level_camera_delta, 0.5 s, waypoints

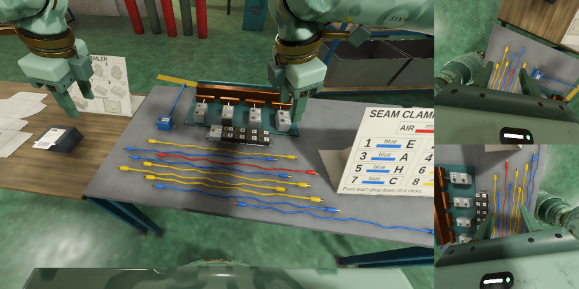R 166 242 302, 25 97 5, 16 1 -99, 56. L -314 240 313, -26 97 2, 2 -2 100, 56. Base. Head 0 52. Camera 573, 0 78 62, 100 0 0

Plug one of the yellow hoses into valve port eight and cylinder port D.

R501500500500500500500 L501500500 B554493455 E500500
